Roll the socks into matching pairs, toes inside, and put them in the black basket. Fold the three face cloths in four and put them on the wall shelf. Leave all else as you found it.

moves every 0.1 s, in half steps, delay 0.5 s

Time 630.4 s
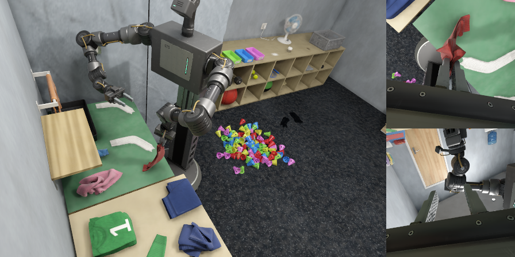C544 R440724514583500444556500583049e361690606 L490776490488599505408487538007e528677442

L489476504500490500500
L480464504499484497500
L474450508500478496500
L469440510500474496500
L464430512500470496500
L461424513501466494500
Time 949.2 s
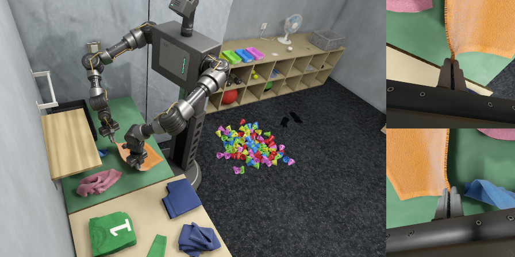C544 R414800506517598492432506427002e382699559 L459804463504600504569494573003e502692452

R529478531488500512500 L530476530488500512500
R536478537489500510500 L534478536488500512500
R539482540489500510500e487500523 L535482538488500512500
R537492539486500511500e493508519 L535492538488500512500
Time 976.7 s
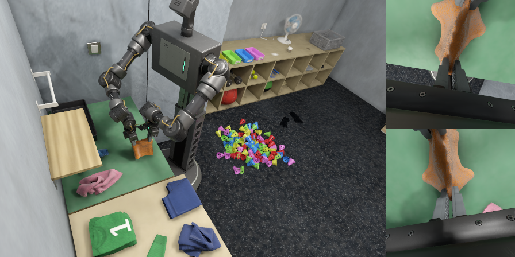C544 R446798507512599507544501410008e406719549 L469799517487599495456498590009e507723470

R460456481487530500500e452448513 L469456457487530499500e454400485
R455458479487530500500e453442511 L467458454487530499500e459398490
R454456476487528500500e456434510 L461456451487530499500e466402493
R452458475487528500500e460434510 L458456452487530499500e479420493
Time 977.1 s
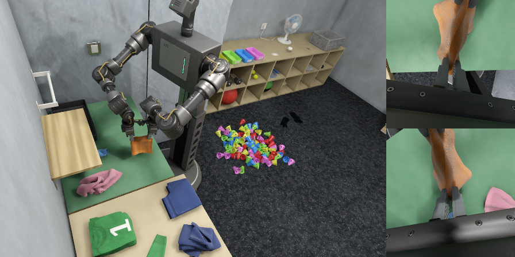C544 R444789507513599501524498403007e398711550 L468789513485599495476502597009e501709463

R452456475487528500500e465446514 L457456451487528499500e490440493
R451456477487530500500 L456458453487528499500e494448493
R455456479488530501500 L455456455487528500500
R459456483488528501500 L455456459487530500500
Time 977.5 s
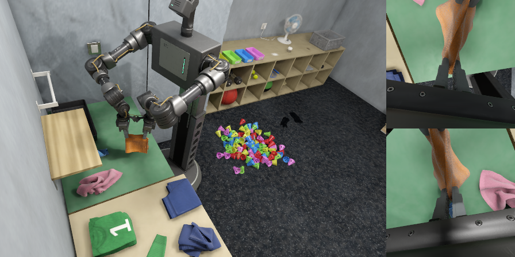C544 R436780503512599490505489401007e389701553 L462781504484598489495511599009e492690460

R467454487487528500500 L459454465487530500500
R475452493486528502500 L463452472487528500500
R481448498487530505500e487462505 L465448479488528503500
R486446502490530507500e492442489 L467446485489530506500
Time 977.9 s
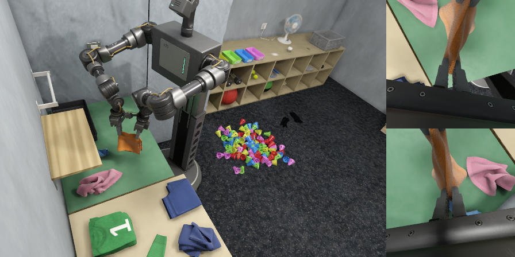C544 R427772499509597479486481403007e381691555 L453772495482597484514519597009e489677458

R488444507490530507500e494426484 L470442488489530508500
R489440510491530509500e498412477 L472440489489530508500
R488436512491530509500e506398472 L475436493489530508500
R485434513490530507500e513392473 L474436494489530508500
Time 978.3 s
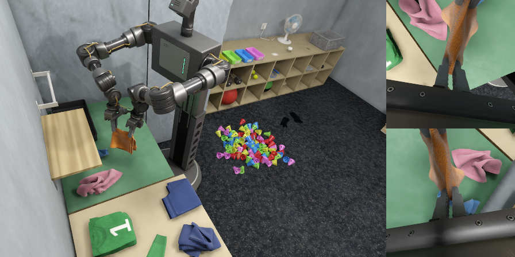C544 R421762496504595470468472409007e377687560 L445763488478595480533527591009e488668457

R484436515490530507500e520392476 L475436497489530508500
R485438517492530507500e533392471 L475438497489530508500
R485438513491530509500e541390473 L473436496489530508500e519468487
R486442511490528507500e543400478 L474442494490530507500
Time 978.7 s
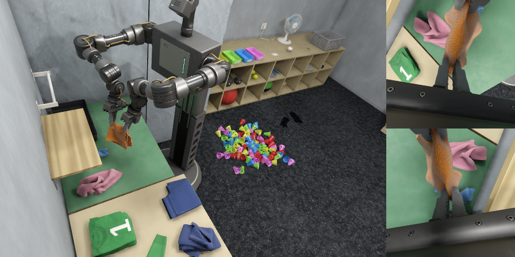C544 R419751498492593464452464420007e376673557 L438751486469592478548535580009e489659457

R489448510490528507500e548410478 L473448492490530507500
R487452509492528507500e555416477 L469452490491528509500
R487460505491526509500e561426473 L466460488491526509500
R487464500490522511500e559444472 L464466483490522511500
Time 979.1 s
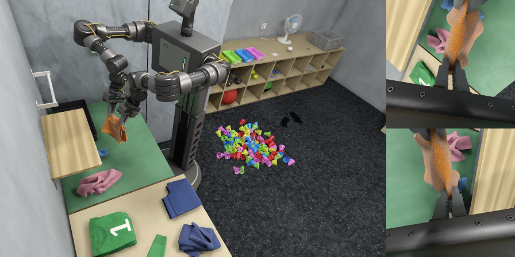C544 R415738501480590460439457433007e380651552 L433738485459589479561543567009e492649455

R477470487488516516500e550466473 L457470473485516517500
R463472472486510525500e551474471 L449472463485510524500
R447474458485506528500e553478472 L440474454483506527500
R437472451485506528500e540486477 L434474447484504530500
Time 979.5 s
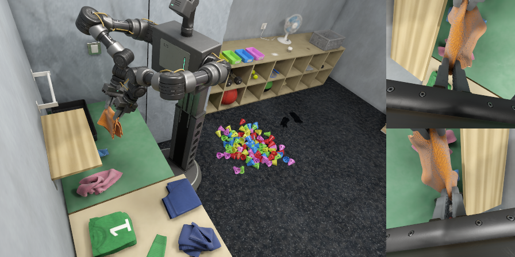C544 R413728503468586460431450448007e389633548 L427728483451585483570550551009e497644453

R434476447484506526500e522502482 L437476446485504528500
R438480449485504524500e509512486 L442478449486502525500
R451486459489502519500e505514489 L454484461489502519500
R464488472493502515500 L466488473491502515500
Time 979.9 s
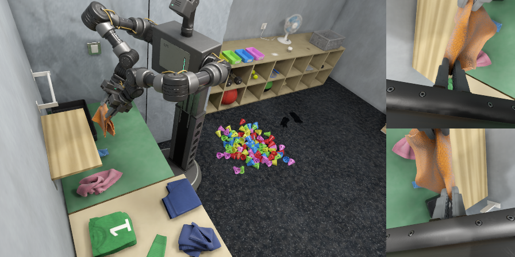C544 R407722499453577456433437460007e399624543 L418722478440577481568562540009e500644450

R482494487 L484494488
L495498496
R500498500
R500498500497500501500
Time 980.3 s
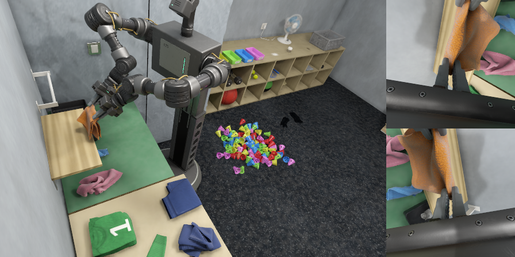C544 R395717489440563451444423469007e405623539 L406718467427564476557576531009e503649447

hold
hold
L500498500499500502500
hold
